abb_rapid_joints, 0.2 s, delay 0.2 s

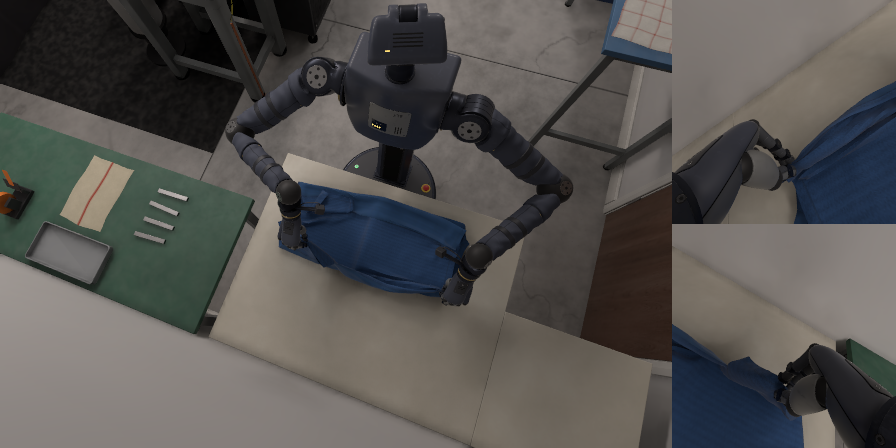R joints 52 48 -56 119 45 -79 64, 515 -148 967, -5 20 -98, 100 1 -5, 0, tips 15 39 124, 22 51 126, 2 47 125, -13 47 121, -28 49 110. L joints 19 65 -28 113 48 -60 40, 508 337 906, -1 -10 -100, -100 -1 1, 0, tips 17 -36 125, 22 -51 126, 9 -51 127, -13 -47 122, -28 -49 109. Torso joints 724. Base. Camera 700 133 2196, -22 -16 -96, -35 93 -8
T_ROB_R: MoveAbsJ [52.1,47.9,-56.5,119.4,45.2,-78.9,64.0], vmax, fine, tool0;
T_ROB_R: g_MoveTo 0.0;
T_ROB_R: Set_thumb [14.9,38.5,123.7];
T_ROB_R: Set_index [22.1,51.2,125.9];
T_ROB_R: Set_middle [2.1,47.4,125.4];
T_ROB_R: Set_ring [-12.7,47.0,121.2];
T_ROB_R: Set_little [-27.5,48.8,109.6];
T_ROB_L: MoveAbsJ [19.0,65.5,-28.0,113.4,48.2,-60.1,39.8], vmax, fine, tool0;
T_ROB_L: g_MoveTo 0.2;
T_ROB_L: Set_thumb [17.0,-36.1,125.4];
T_ROB_L: Set_index [21.7,-51.4,126.0];
T_ROB_L: Set_middle [8.7,-51.1,126.9];
T_ROB_L: Set_ring [-12.7,-47.3,121.7];
T_ROB_L: Set_little [-27.7,-48.6,109.5];
Set_torso [723.8];
Set_base [0.0,0.0,0.0];

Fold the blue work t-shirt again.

T_ROB_R: MoveAbsJ [50.6,49.8,-55.9,122.9,44.9,-78.8,65.8], vmax, fine, tool0;
T_ROB_R: g_MoveTo 0.4;
T_ROB_R: Set_thumb [19.6,71.5,106.4];
T_ROB_R: Set_index [18.8,30.6,115.6];
T_ROB_R: Set_middle [5.6,37.2,119.3];
T_ROB_R: Set_ring [-12.7,46.9,121.1];
T_ROB_R: Set_little [-27.5,49.6,109.5];
T_ROB_L: MoveAbsJ [17.3,66.8,-27.3,114.7,48.3,-58.8,40.9], vmax, fine, tool0;
T_ROB_L: g_MoveTo 0.5;
T_ROB_L: Set_thumb [20.3,-75.1,105.3];
T_ROB_L: Set_index [18.5,-28.7,115.2];
T_ROB_L: Set_middle [4.5,-38.5,120.0];
T_ROB_L: Set_ring [-12.7,-47.9,121.6];
T_ROB_L: Set_little [-27.7,-48.5,109.5];
Set_base [0.1,0.0,0.0];
